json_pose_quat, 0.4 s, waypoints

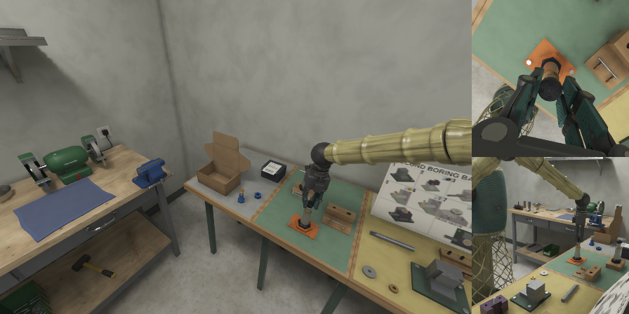R 770 140 155, -1 0 -100, 44 -90 0, 31. Camera 123 53 723, 69 51 -52, 59 -81 0
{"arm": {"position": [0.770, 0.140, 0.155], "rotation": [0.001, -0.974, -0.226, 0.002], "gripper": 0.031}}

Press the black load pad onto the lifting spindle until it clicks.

{"arm": {"position": [0.770, 0.140, 0.135], "rotation": [0.002, -0.974, -0.226, 0.001], "gripper": 0.000}}
